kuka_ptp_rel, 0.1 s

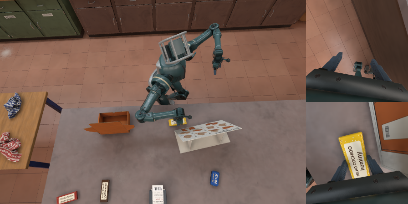R joints 79 89 -68 127 -84 99 -1, 319 -368 20, 0 -1 -100, 65 -76 0, 57. L joints 126 65 -106 130 -82 87 63, 378 244 88, 27 0 -96, 0 -100 0, 85. Torso joints 302. Base. Camera 443 -828 1414, -26 32 -91, 83 56 -4

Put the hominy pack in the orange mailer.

R: PTP_REL {A1 0.69, A2 -0.26, A3 0.86, A4 -0.01, A5 0.89, A6 1.22, A7 0.38}
R: GRIP(47.5)
L: PTP_REL {A1 0.01, A2 0.06, A3 0.00, A4 0.03, A5 -0.01, A6 0.00, A7 -0.02}
